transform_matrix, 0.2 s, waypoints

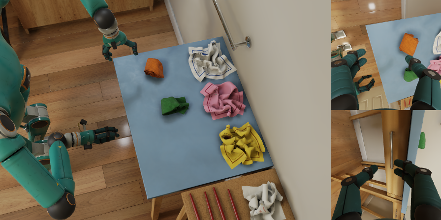R 426 -202 698, 92 1 -38, 38 -1 92, 36, tips 0 -27 146, 12 26 146, -12 26 147. L 536 59 894, 21 -4 -98, 96 -20 21, 89, tips 0 54 146, 12 -53 147, -12 -53 147. Base. Camera 426 -760 2180, 15 38 -91, 96 -27 5
right matrix: -0.005 0.381 0.925 0.426 1.000 -0.008 0.009 -0.202 0.010 0.925 -0.381 0.698; gripper: 0.036; thumb: 0.000 -0.027 0.146; index: 0.012 0.026 0.146; middle: -0.012 0.026 0.147
left matrix: 0.208 0.956 0.205 0.536 0.978 -0.203 -0.045 0.059 -0.001 0.210 -0.978 0.894; gripper: 0.089; thumb: 0.000 0.054 0.146; index: 0.012 -0.053 0.147; middle: -0.012 -0.053 0.147
base: 0.000 0.000 0.000

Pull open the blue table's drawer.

right matrix: -0.007 0.232 0.973 0.432 1.000 -0.010 0.010 -0.197 0.012 0.973 -0.232 0.694
left matrix: 0.208 0.956 0.205 0.537 0.978 -0.203 -0.045 0.059 -0.001 0.210 -0.978 0.894; gripper: 0.090
